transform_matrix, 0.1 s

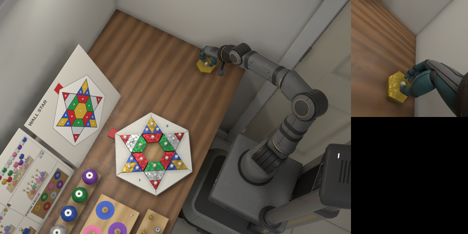R 414 -273 41, 0 0 -100, 94 -34 0, 20, tips 13 23 105, 20 56 106, 6 57 105. Base. Camera 324 559 1461, 7 -37 -93, -90 -43 11
matrix: 0.343 0.940 0.001 0.414 0.939 -0.343 0.003 -0.273 0.003 0.000 -1.000 0.041; gripper: 0.020; thumb: 0.013 0.023 0.105; index: 0.020 0.056 0.106; middle: 0.006 0.057 0.105
base: 0.000 0.000 0.000

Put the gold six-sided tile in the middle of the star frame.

matrix: 0.347 0.938 -0.004 0.414 0.938 -0.347 -0.001 -0.273 -0.002 -0.003 -1.000 0.031; gripper: 0.012; thumb: 0.013 0.027 0.105; index: 0.020 0.050 0.106; middle: 0.005 0.052 0.105
